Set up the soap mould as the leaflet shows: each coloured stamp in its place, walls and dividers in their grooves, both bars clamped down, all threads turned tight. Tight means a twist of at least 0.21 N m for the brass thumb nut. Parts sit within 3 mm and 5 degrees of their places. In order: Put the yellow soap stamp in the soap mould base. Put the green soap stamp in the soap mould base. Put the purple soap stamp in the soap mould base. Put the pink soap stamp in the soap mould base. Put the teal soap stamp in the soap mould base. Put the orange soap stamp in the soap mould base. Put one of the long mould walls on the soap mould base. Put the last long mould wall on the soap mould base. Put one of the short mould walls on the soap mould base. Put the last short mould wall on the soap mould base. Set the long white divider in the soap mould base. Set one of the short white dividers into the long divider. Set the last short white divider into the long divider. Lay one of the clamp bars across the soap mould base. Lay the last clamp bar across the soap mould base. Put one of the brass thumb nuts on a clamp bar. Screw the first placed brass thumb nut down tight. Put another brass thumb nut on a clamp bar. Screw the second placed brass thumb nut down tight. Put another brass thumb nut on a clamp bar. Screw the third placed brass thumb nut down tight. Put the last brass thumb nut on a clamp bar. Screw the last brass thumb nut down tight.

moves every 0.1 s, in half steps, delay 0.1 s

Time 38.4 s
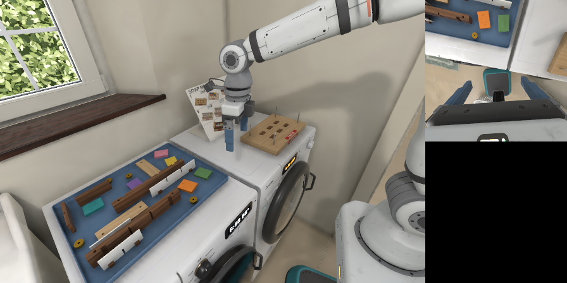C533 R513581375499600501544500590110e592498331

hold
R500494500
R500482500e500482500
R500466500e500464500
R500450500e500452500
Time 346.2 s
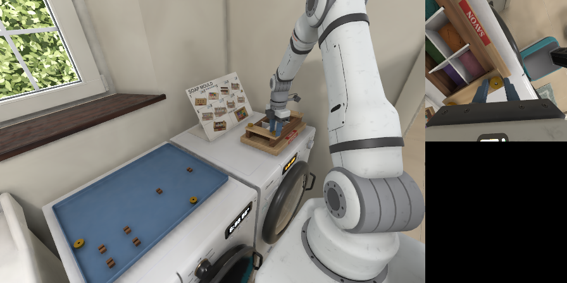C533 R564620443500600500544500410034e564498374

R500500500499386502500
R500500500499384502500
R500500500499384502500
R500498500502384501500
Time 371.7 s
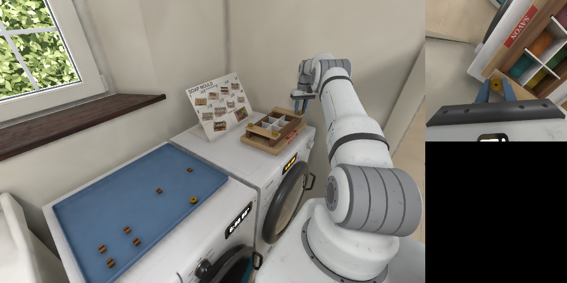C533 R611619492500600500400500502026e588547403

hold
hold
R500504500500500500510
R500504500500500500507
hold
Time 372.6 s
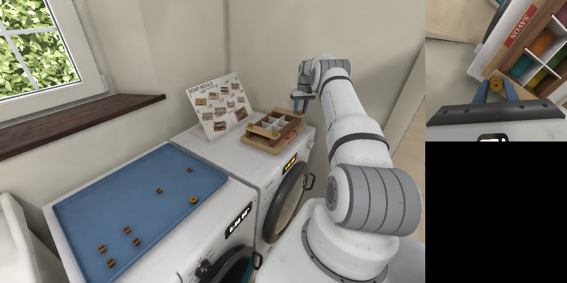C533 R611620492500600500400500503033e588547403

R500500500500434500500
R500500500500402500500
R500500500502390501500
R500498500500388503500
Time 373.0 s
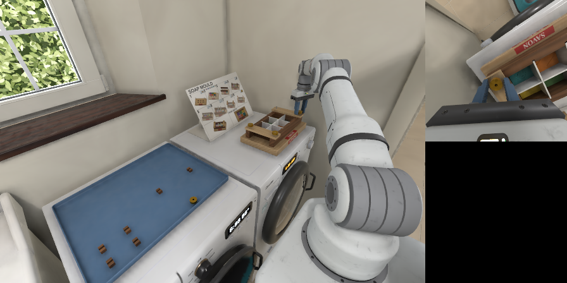C533 R611619492500600500410500457033e588547403

R500498500499388502500
R500500500500388500500
R500502500502388501500
R500498500502388501500
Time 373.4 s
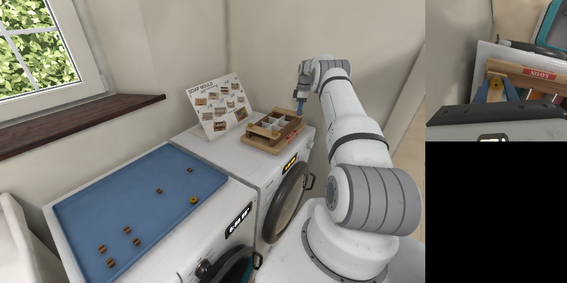C533 R611620492500600500467500406033e588547403

R500498500500388500500
R500500500500386500500
R500500500499386502500
R501500498500388503500
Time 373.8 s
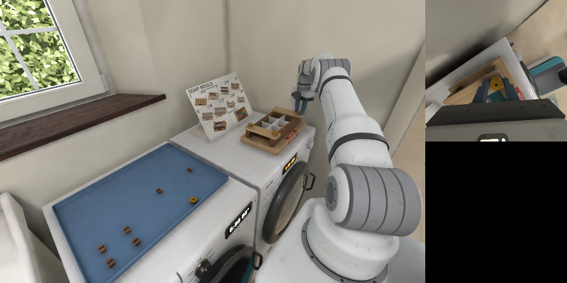C533 R611619492500600500544500410033e588547403

R500500500500388503500
R500500500500388500500
R500500500500388500500
R500500500500388500500
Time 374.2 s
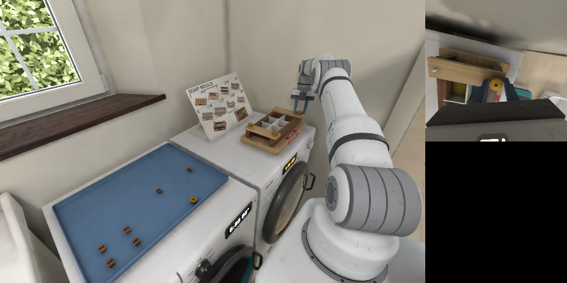C533 R611619492500600500594500467033e588547403

R501498498502388501500
R500498500502388501500
R500500500500388500500
R500500500500388500500
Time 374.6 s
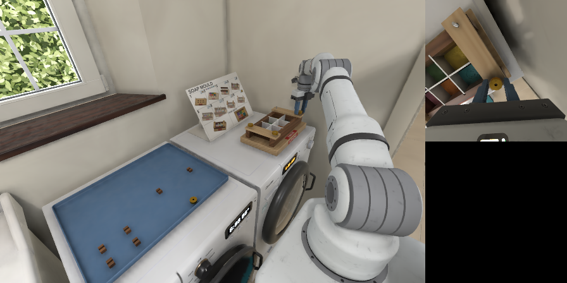C533 R611619492500600500590500543033e588547403

R500500500499388502500
R500498500500388503500
R500500500502386501500
R500500500502410501500
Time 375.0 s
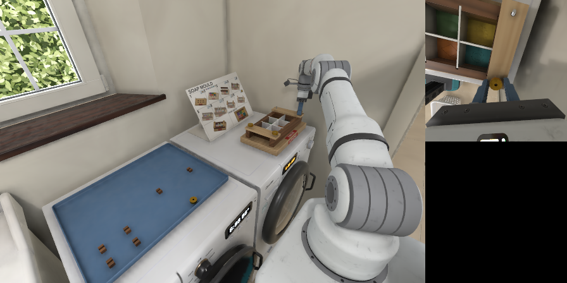C533 R611619492499600500533500594033e588548403

R500500500500452500500
R500500500
hold
R500498500500502500467
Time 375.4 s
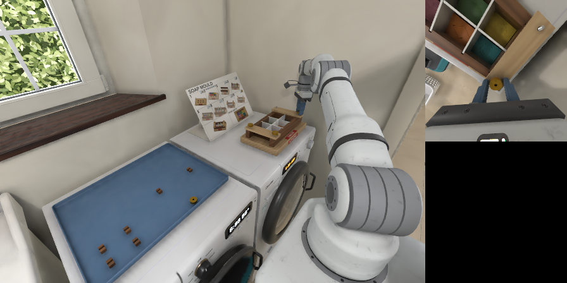C533 R611619492500600500502500600033e588548403

R500500500
hold
hold
hold
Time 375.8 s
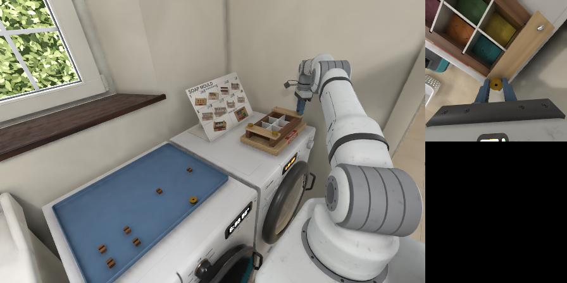C533 R611619492500600499503501600027e588548403

hold
R500500500501522498500
R500500500501564498500
R500500500500598500500
R500500500500612500500
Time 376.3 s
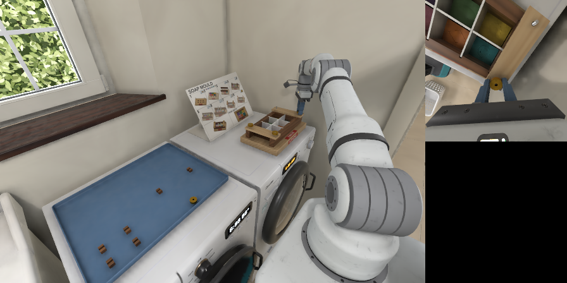C533 R611619492500600500522500598026e588547403

R500500500498612499500
R500500500498612499500
R500500500498612499500
R500500500500612500500
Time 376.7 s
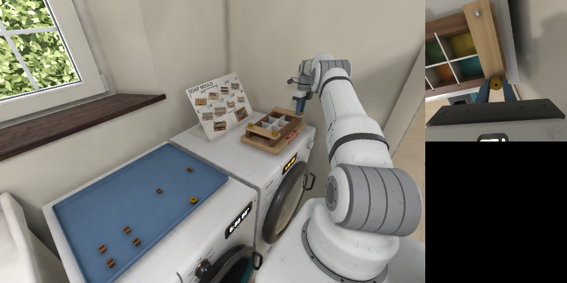C533 R611619492500600500584500554026e588547403

R500500500501612498500
R500500500500614497500
R500500500498614499500
R500500500498612499500
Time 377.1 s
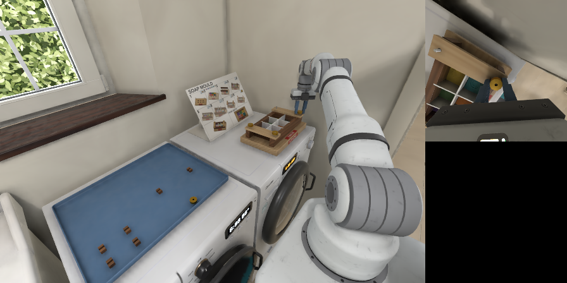C533 R611619492500600500598500479026e588547403

R500500500500612500500
R500500500500612497500
R500500500500612497500
R500500500498612499500
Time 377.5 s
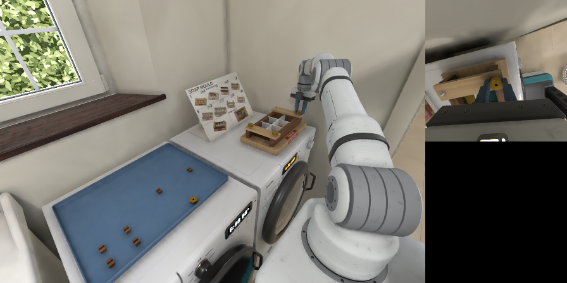C533 R611619492500600500554500416026e588547403

R500500500500612500500
R500500500500614500500
R500500500498614499500
R500500500498612499500
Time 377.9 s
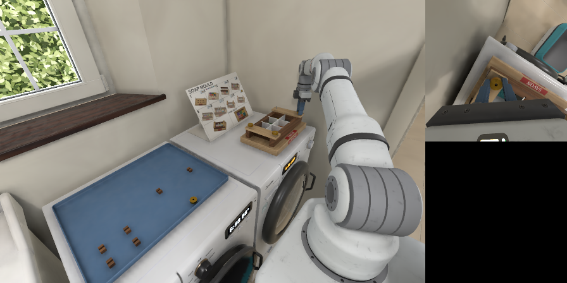C533 R611619492500600500479500402026e588547403

R500500500498612499500
R500500500498612499500
R500500500498612499500
R500498500500612497500
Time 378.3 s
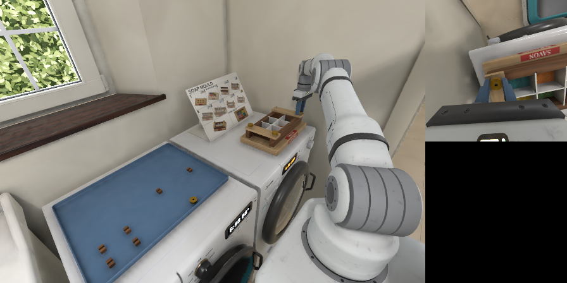C533 R611619492500600500416500446026e588547403

R500498500501590498500
R500498500500548500500
hold
hold
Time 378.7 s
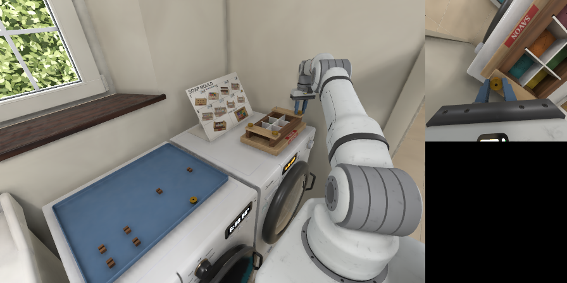C533 R611619492500600500400500502026e588547403

R500498500500500500510
R500498500500500500508
hold
hold
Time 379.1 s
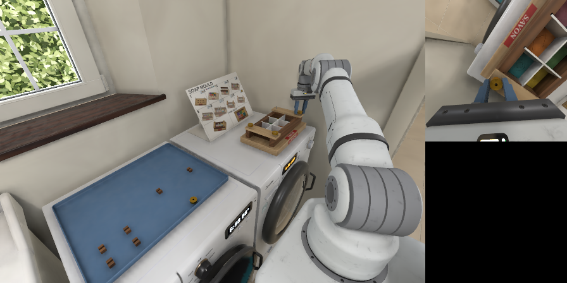C533 R611619492500600500400500503033e588547403

R500502500500492500500
R500502500500456500500
R500500500500416500500
R500498500500394500500
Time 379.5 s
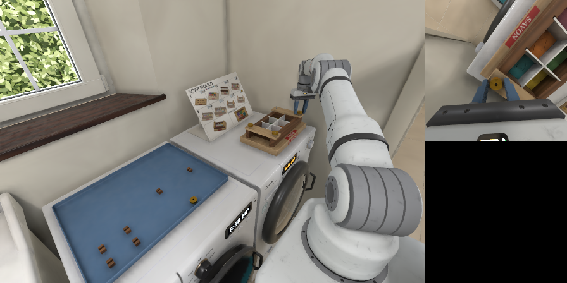C533 R611619492500600500400500492034e588547403

R500498500502388501500
R500500500502388501500
R501500498499388502500
R501500498499388502500
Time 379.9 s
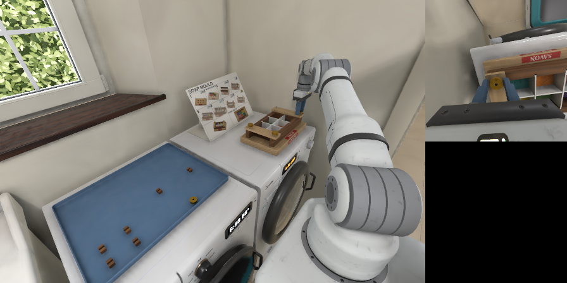C533 R611619492500600500433500426034e588547403

R500500500502386501500
R500500500502388501500
R498498499500388500500
R500500500500388500500
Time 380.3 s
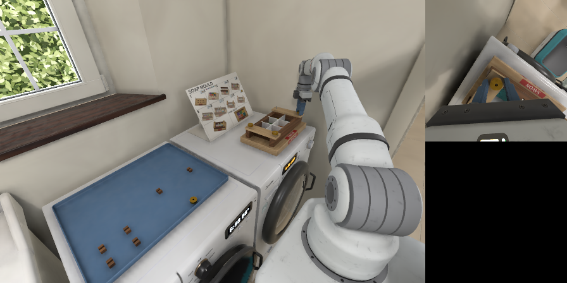C533 R611619492500600501506501400034e588547403

R500500500499388502500
R501498498499388502500
R500500500502388501500
R500500500502388501500
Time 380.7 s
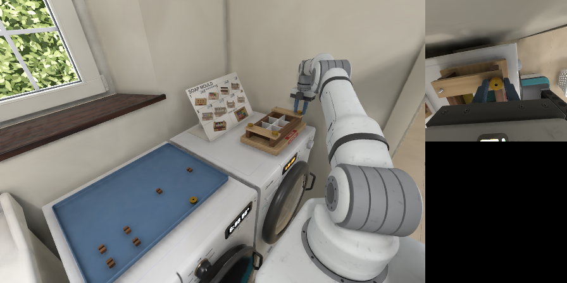C533 R611619492500600500574500433034e588547403

R498500499500388500500
R500500500500386500500
R500500500500386500500
R501498498499388502500
